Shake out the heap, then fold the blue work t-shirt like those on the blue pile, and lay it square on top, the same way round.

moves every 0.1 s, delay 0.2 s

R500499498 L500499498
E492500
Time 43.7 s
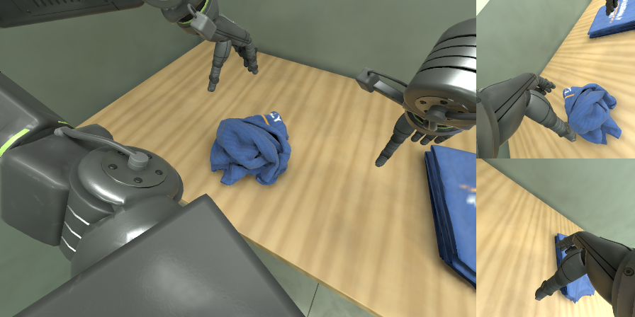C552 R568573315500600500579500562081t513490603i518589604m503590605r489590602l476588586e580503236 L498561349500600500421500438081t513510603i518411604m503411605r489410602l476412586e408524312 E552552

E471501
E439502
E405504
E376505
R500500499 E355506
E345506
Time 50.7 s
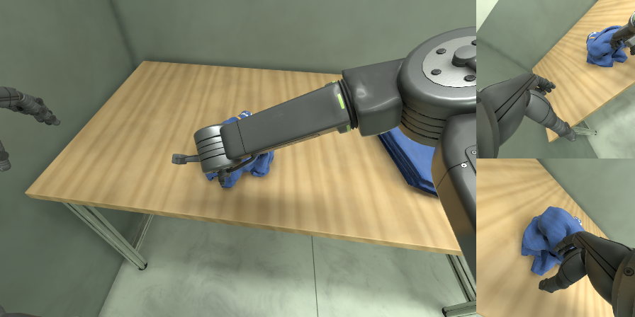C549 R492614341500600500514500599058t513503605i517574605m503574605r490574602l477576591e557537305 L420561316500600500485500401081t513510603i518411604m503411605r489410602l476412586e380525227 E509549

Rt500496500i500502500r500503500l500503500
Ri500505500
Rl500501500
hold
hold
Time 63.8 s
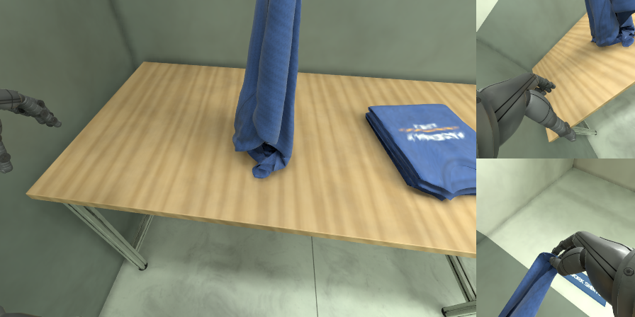C549 R518474369474543586487410541000t516544600i519555607m503545602r490544602l476545592e587500274 L420562316500600500485500401081t513510603i518411604m503411605r489410602l476412586e380525227 E509549

hold
R501499498
hold
hold
hold
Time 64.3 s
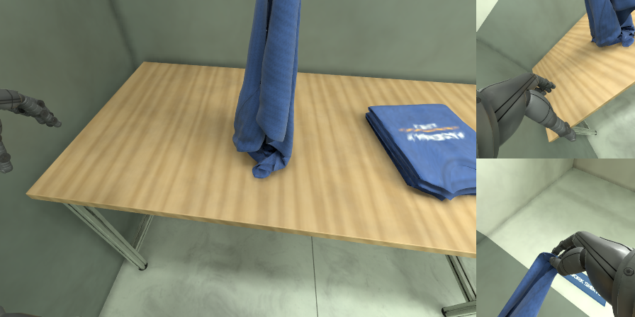C549 R518474369474543586487410541000t516544600i519555607m503545602r490544602l476545592e587500274 L420562316500600500485500401081t513510603i518411604m503411605r489410602l476412586e380525227 E509549

hold
hold
hold
hold
hold
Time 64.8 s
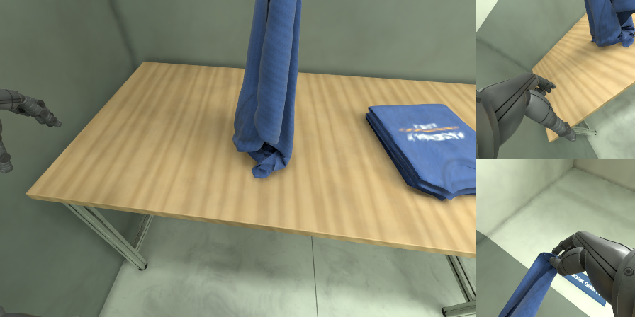C549 R518475369474543586487410541000t516544600i519555607m503545602r490544602l476545592e587500274 L420562316500600500485500401081t513510603i518411604m503411605r489410602l476412586e380525227 E509549

hold
hold
hold
hold
hold
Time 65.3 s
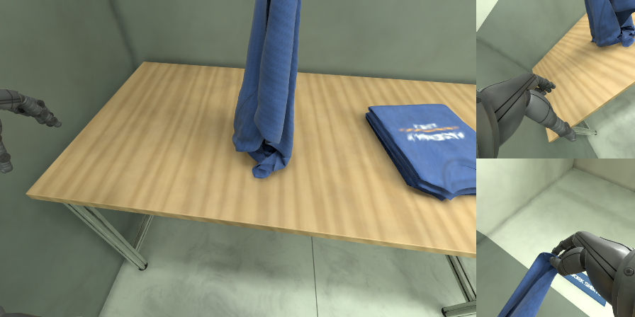C549 R518475369474543586487410541000t516544600i519555607m503545602r490544602l476545592e587500274 L420562316500600500485500401081t513510603i518411604m503411605r489410602l476412586e380525227 E509549

hold
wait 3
R501497498 L501497499
R501494498e500495501 L501493499e500494501
R501488498e500489501 L501488499e500489501
R501482498e500483501 L501482498e500482500
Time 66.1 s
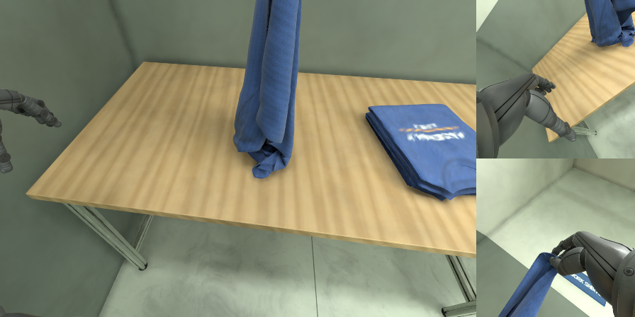C549 R518474369474543586488410541000t516544600i519555607m503545602r490544602l476545592e587499274 L420562316500600500485500401081t513510603i518411604m503411605r489410602l476412586e380525227 E509549

R502477498e500478501 L501477498e500478500
R502472498e499474500 L501472498e500475501
R501467498e497471499 L501468499e500473502
R501467498e497471499 L501468499e500473502
R501470498e498472500 L500470499e500474502
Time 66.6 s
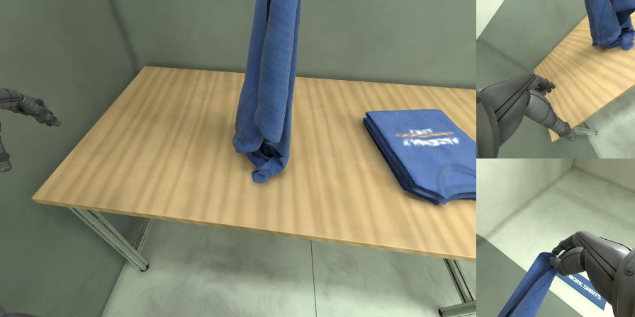C549 R518474369474543586488410541000t516544600i519555607m503545602r490544602l476545592e587500274 L420562316500600500485500401081t513510603i518411604m503411605r489410602l476412586e380525227 E509549

R501472498e499474501 L500472498e499474501
R501472498e500474501 L501472498e500474501
R501473498e500474501 L501473498e500473501
R501473498e500473501 L501473499e500473501
R501472498e500473501 L501472499e500472501
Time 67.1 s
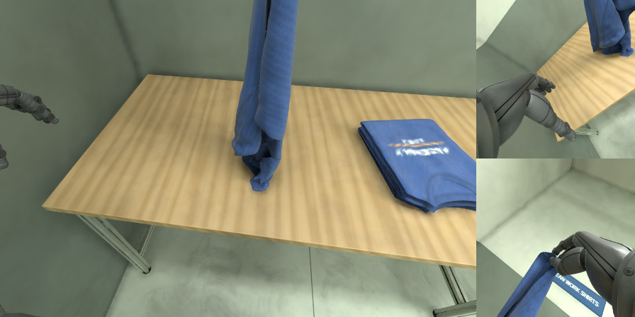C549 R518473369474543586487410541000t516544600i519555607m503545602r490544602l476545592e586499274 L420560316500600500485500401081t513510603i518411604m503411605r489410602l476412586e380525227 E509549

R502472499e500473501 L501472499e500472501
R502471498e499473500 L501471498e500473501
R502474498e500474500 L501474498e500474501
R501473498e499474500 L501473498e500474501
R501473498e500474501 L501474499e500474501
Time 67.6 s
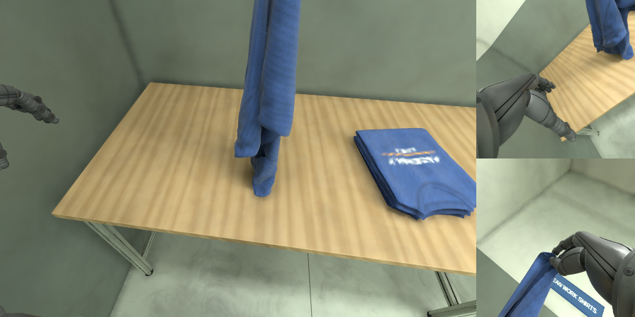C549 R518473369474543586487410541000t516544600i519555607m503545602r490544602l476545592e586499274 L420560316500600500485500401081t513510603i518411604m503411605r489410602l476412586e380525227 E509549

R501473498e500474501 L501474499e500474501
R501472498e500474501 L501473499e499474501
R501473498e500474501 L501473498e500473501
R502473498e500473501 L501472498e500473501
R502473498e500473501 L501473498e500473501
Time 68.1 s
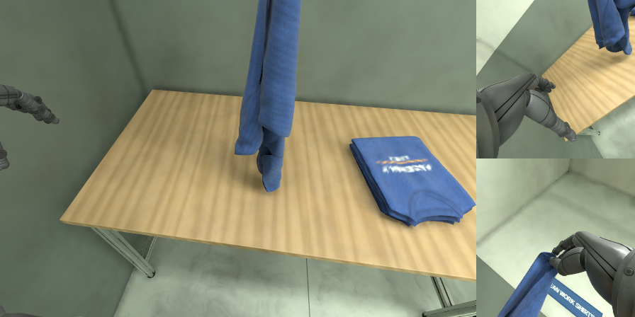C549 R518473369474543586487410541000t516544600i519555607m503545602r490544602l476545592e586499274 L420561316500600500485500401081t513510603i518411604m503411605r489410602l476412586e380525227 E509549

R502471498e499473500 L501471498e500473501
R501473498e500474501 L501473498e500474501
R501472498e499473501 L501472499e500473501
R501473498e500473501 L501473499e500473501
R501471498e500473500 L501472499e500473501
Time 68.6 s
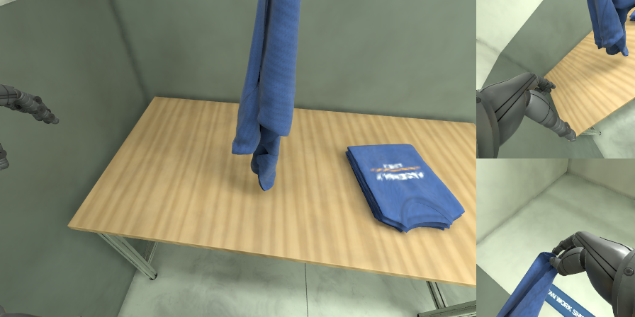C549 R518473369474543586488410541000t516544600i519555607m503545602r490544602l476545592e586499274 L420560316500600500485500401081t513510603i518411604m503411605r489410602l476412586e380525227 E509549

R501472497e500473501 L501473498e500473501
R501474497e501474501 L501474498e500473500
R502477497e502475502 L501477498e500473500
R502482498e502480502 L501482498e500477500
R502487498e501486502 L501487498e500484501
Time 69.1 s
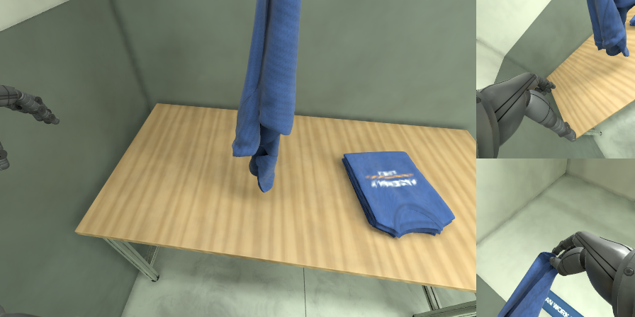C549 R518473369474543586487410541000t516544600i519555607m503545602r490544602l476545592e587498274 L420561316500600500485500401081t513510603i518411604m503411605r489410602l476412586e380524227 E509549

Re500493501
hold
hold
hold
E498496
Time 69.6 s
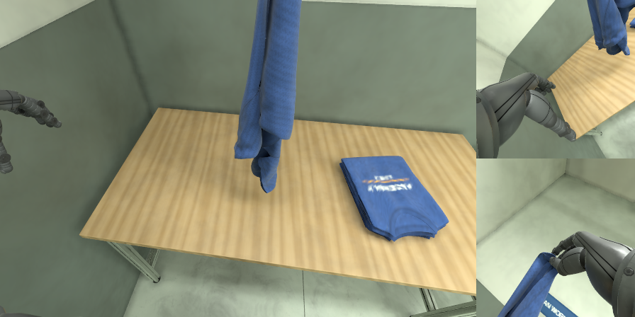C549 R518475369474543586488410541000t516544600i519555607m503545602r490544602l476545592e587500274 L420562316500600500485500401081t513510603i518411604m503411605r489410602l476412586e380525227 E509549

E490477
E478449
E468427
E467424
E476444
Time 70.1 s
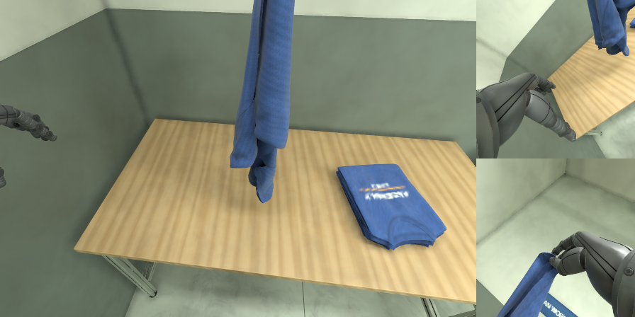C544 R514476369471543586486410541000t516544600i519555607m503545602r490544602l476545592e586501276 L417563312500600500488500401081t513510603i518411604m503411605r489410602l476412586e380527222 E507545

hold
hold
hold
hold
hold
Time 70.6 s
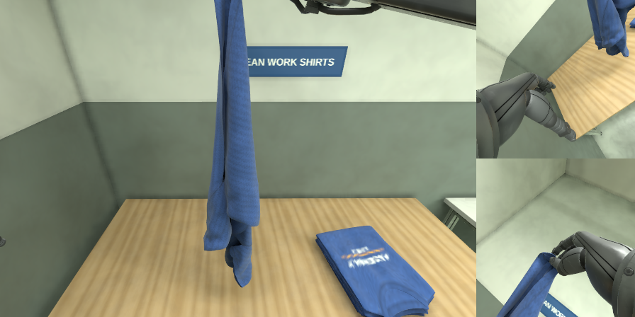C529 R498481367462543582482410539000t516544600i519555607m503545602r490544602l476545592e580506283 L409569300500600500499500400081t513510603i518411604m503411605r489410602l476412586e382532206 E500529

hold
hold
hold
hold
hold
hold
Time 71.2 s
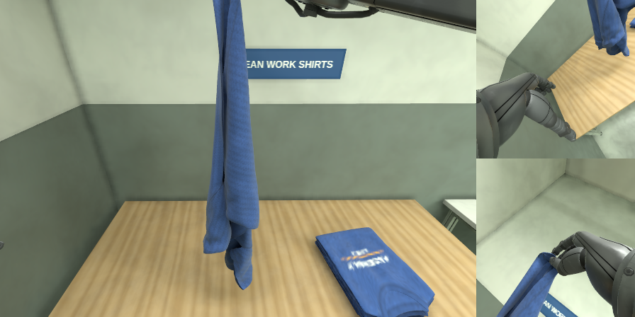C529 R498481367461543582482410539000t516544600i519555607m503545602r490544602l476545592e580506283 L408569300500600500499500400081t513510603i518411604m503411605r489410602l476412586e382532206 E500529

hold
L503504503500500498500
L505509507500499494500
L508516514501499490500
L511521519501498486500
L513527523501498483500
L515530526501498481500
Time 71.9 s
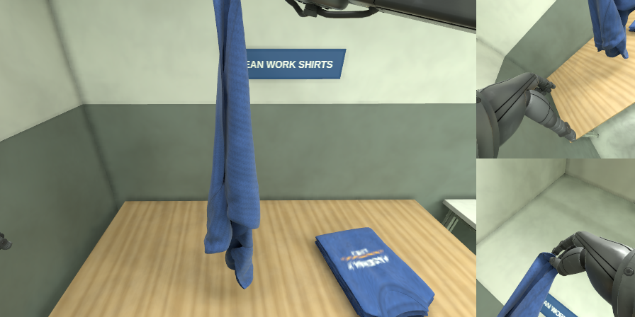C529 R498481367461543582482410539000t516544600i519555607m503545602r490544602l476545592e580506283 L410572303507600500500500400081t513510603i518411604m503410605r489410602l476412586e380534210 E500529

L517531527501498480500
L518531528502497480500
R502499498 L519530528502497480500
L519530527502497480500
L520529527502497480500
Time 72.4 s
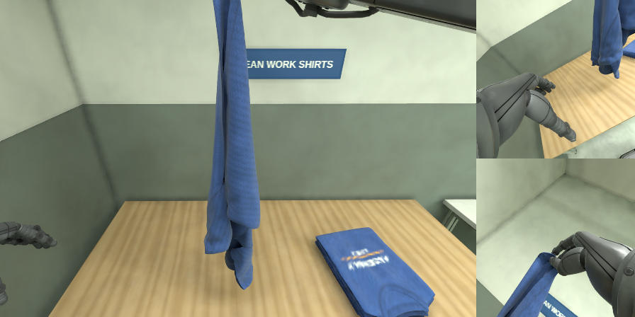C529 R498481367462543582482410539000t516544600i519555607m503545602r490544602l476545592e580506283 L417585314534594501503500400081t513510603i518411604m503410605r489410602l476412586e374541221 E500529

L520528527502497480500
L521527527502497479500
L521526527501497479500r500502500l500501501
L521526527502497479500t500495501i500503501m500502500
L521525527502498480500t500498501i500502501r500502500
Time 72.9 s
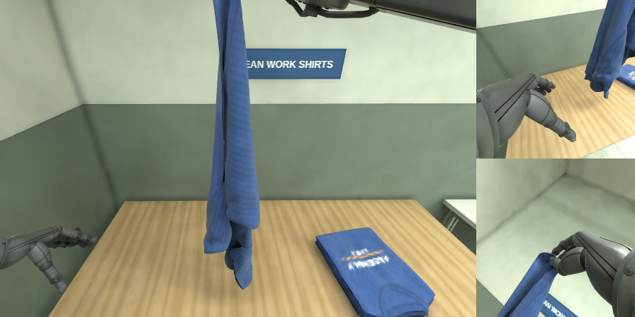C529 R498481367462543582482410539000t516544600i519555607m503545602r490544602l476545592e580506283 L425595325557582504506500400081t513510603i518411604m503410605r489410602l476412586e372550231 E500529

L522524527502499480500t500492502i500505501m500504500r500502500l500502501
L523524527502499480500t500497500i500503500r500503500l500501501
L524523527502499479500t500496501i499500500m500501500r500504500l500503501
L525523527503499479500t500488501i500502500m500503500r500505500l500504502
L525522526503499479500t500499500i500499499m500505500l500502501
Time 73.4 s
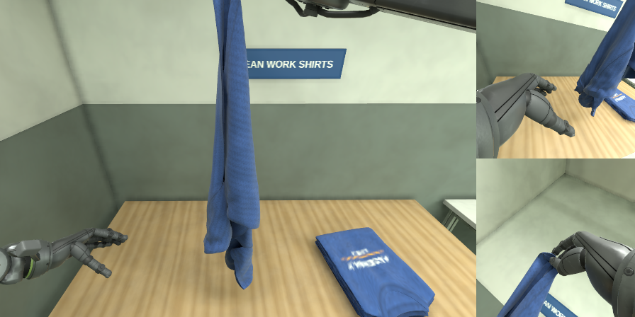C529 R498481367462543582482410539000t516544600i519555607m503545602r490544602l476545592e580506283 L435605337579561506508499400075t513504605i518418606m503414605r490414602l476414587e372563244 E500529

L526521526503499479500t500499499i501501499m500505500r500504500l500502501
L527521525502499479500i500502499m500505500r500503500
L528520525502499480500t500499499i500503499m500505500r500504500l500502501e533568517
L527518524502499481500t500499500i500502500m500501500l500502501e539567514
L525516521502499482500t500489501i500505501m500503500r500503500l500502501e542561512
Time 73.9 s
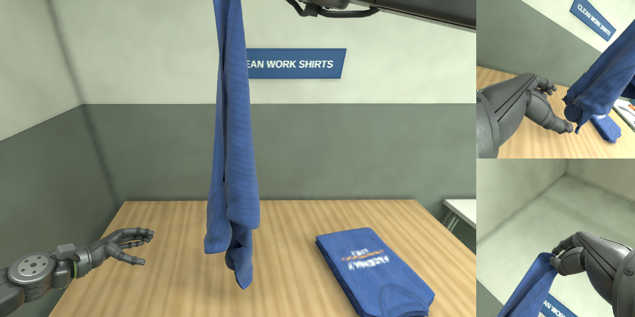C529 R498481367462543582482410539000t516544600i519555607m503545602r490544602l476545592e580506283 L446615349594532508508500400067t513500605i518420605m503421605r490420602l477420590e381589256 E500529

L521512517502499485500t500498500i500503500e537546510
L516509512502499489500t500493500i500505500e529532509
L511504507501499494500t500486499i500508500m500505500e518518506
Lt500503500i500499500m500501500e509509504
Lm500499500
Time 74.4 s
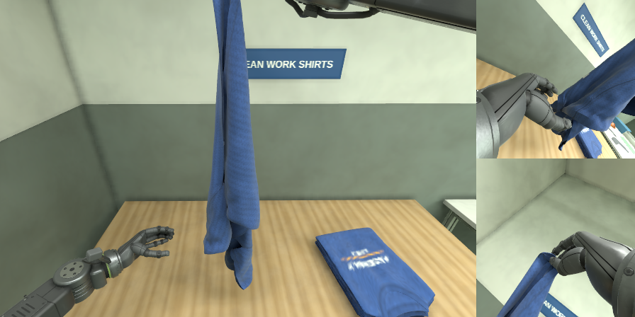C529 R498481367462543582482410539000t516544600i519555607m503545602r490544602l476545592e580506282 L455620357599511508509500400057t513494605i517425605m503424605r490424602l477422591e392607259 E500529

hold
hold
hold
hold
hold
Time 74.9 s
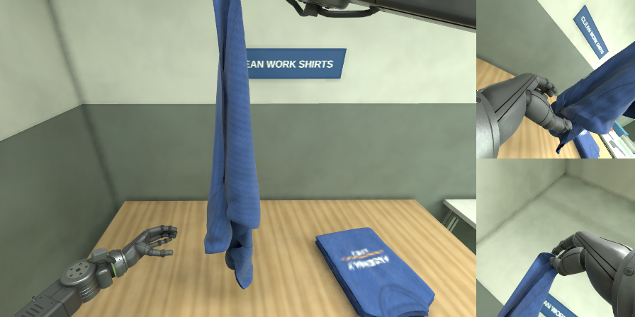C529 R498481367461543582482410539000t516544600i519555607m503545602r490544602l476545592e580506282 L456620358599509509509500400060t513496605i518424605m503424605r490424602l477422591e394609259 E500529

L501498498
L502498497
hold
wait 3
L501502498500498499500
L502505498501495499500t500501500r500499500
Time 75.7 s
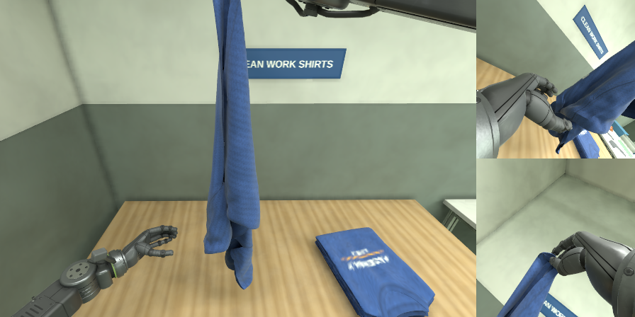C529 R498481367461543582482410539000t516544600i519555607m503545602r490544602l476545592e580506283 L456620358599509509509500400060t513496605i518424605m503424605r490424602l477422591e394608259 E500529

L503508496501491498500
L506511496501488498500t500502500i500499500m500499500l500499500
L508513494501486497500
L510515494501484497500i500499500m500499500r500499500
L512515493501482497500i500499500m500499500
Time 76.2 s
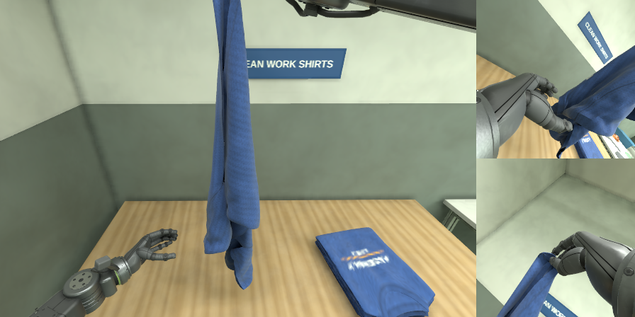C529 R498481367461543582482410539000t516544600i519555607m503545602r490544602l476545592e580506282 L458624357597507521521501402062t513498605i518424605m503424605r490423602l477422591e397613255 E500529

L514515493501482497500i500499500m500499500
L515514493502482497500m500499500
L516513493502482497500t500501500i500499500m500499500r500499500l500498499
L517512493502482497500
L517511493501482497500
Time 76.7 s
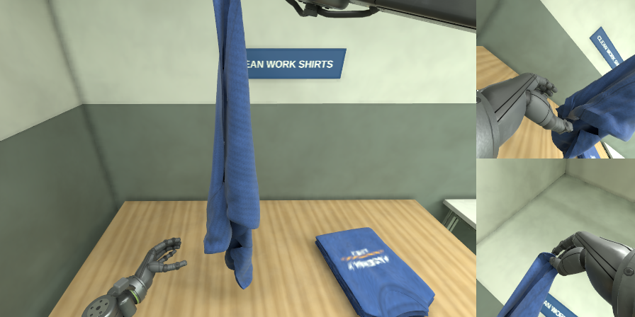C529 R498481367461543582482410539000t516544600i519555607m503545602r490544602l476545592e580506283 L462629356590503543543501410063t513499605i518423605m503423605r490422602l477422591e405622247 E500529

L512508494501487498500
L507504496e518508494
Le498499502
Le485493508
L500500499500499499500i500499500m500499500e481491510
